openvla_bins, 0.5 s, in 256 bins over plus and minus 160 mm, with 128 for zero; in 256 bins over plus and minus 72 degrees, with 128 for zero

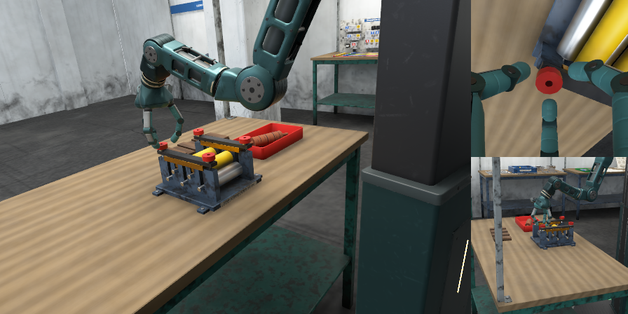R -202 -48 907, 10 93 36, 71 19 -68, 47, tips 0 -32 152, 27 16 152, -27 16 152. Base. Camera 411, -9 -93 -36

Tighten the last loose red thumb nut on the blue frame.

129 133 130 128 128 128 81 128 128 128 128 128 128 128 128 128 128 128 128
